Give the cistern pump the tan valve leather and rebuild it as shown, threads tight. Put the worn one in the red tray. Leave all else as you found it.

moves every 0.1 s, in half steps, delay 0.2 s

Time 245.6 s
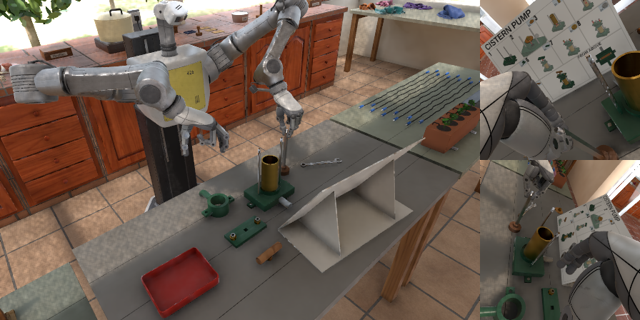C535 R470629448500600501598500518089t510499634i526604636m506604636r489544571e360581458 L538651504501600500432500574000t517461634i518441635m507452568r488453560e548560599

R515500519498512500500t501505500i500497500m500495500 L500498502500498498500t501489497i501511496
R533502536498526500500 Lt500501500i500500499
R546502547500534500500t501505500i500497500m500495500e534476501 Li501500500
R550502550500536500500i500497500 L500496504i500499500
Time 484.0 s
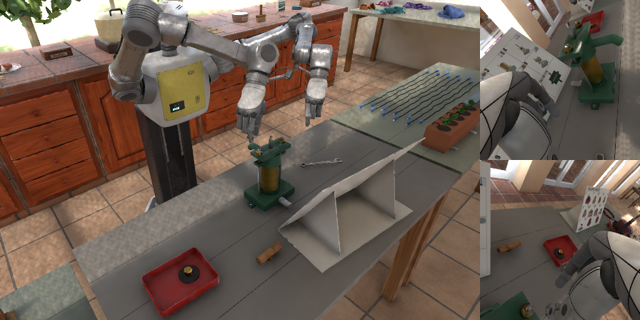C535 R506627461499600500463500407012t515531634i516571635m507547580r489543571e430551488 L559646518494600499517502598042t512492633i517414627m507453580r489457571e564588630

R475500490500462500500 L524562502498484504500t502490496i500505500
R475500490500462498500 L524562500498484506500t501492499i500505500
R475500490502460498500 L522562500498482506500t501494500
R475500490502460500500e446506472 L522560500498482504500t501496500
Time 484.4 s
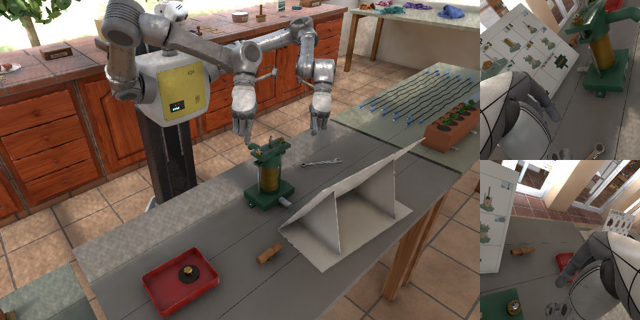C535 R502627459499600500491500400012t515531634i516571635m507547580r489543571e418549482 L565659518490599498506503600024t515479623i517426624m507453580r489457571e566593631

R473500490500462500500 L522560502498482504500t499502500
R475500492500462498500 L524562502498484506500t500500499i501504499r500500499e507524487
R475500490500460498500 L522556502498486506500t500498500i500500499r500500501
R475500488502460500500 L518548501500488504500t500496499i500502499r500500501
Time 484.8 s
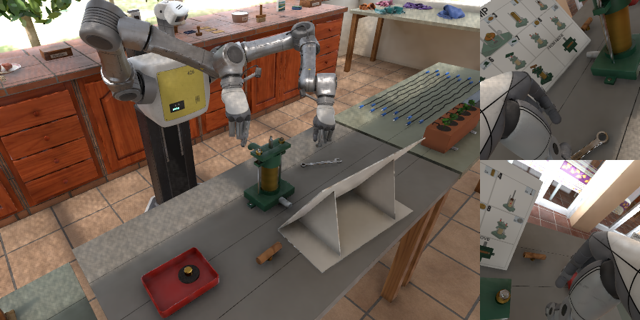C535 R498627457499600500519500402012t515531634i516571635m507547580r489543571e406550476 L570673518486599496493503600017t516474623i518428624m507453580r489457571e567599630

R475500488502460500500 L512542501500488502500t500493499i500504499m500500498r500500498
R475500490502460500500 L512536501498490500500t500491498i501508498m500500496r500500497
R475500492500462498500 L508524501498494500500t500499501i500498501m500500501r500500501
R475500492500462498500e451520484 Lr500500502
